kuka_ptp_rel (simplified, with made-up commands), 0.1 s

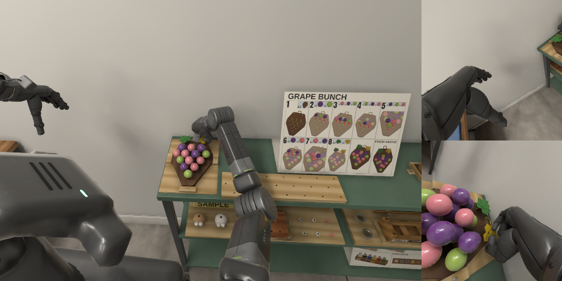R joints 66 12 -35 66 48 -74 -27, 665 -80 42, 16 -6 -98, 62 79 5, 3, tips 17 34 104, 18 60 106, 6 43 74, -10 40 66, -21 39 59. L joints -10 122 37 106 104 -66 36, 463 333 290, 0 0 -100, -100 0 0, 96, tips 15 12 123, 21 -106 124, 4 -106 125, -13 -107 122, -28 -104 102. Torso joints 238. Base. Camera -26 -205 714, 71 10 -70, 11 -99 -2

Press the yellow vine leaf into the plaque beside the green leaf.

R: PTP_REL {A1 -0.38, A2 -0.15, A3 -0.24, A4 1.03, A5 -2.54, A6 -0.23, A7 4.04}
R: GRIP(0.0)
R: SET_little({little_x 0.9, little_y 0.0, little_z -1.4})
L: PTP_REL {A1 0.01, A2 0.06, A3 0.02, A4 0.03, A5 0.01, A6 0.00, A7 0.07}
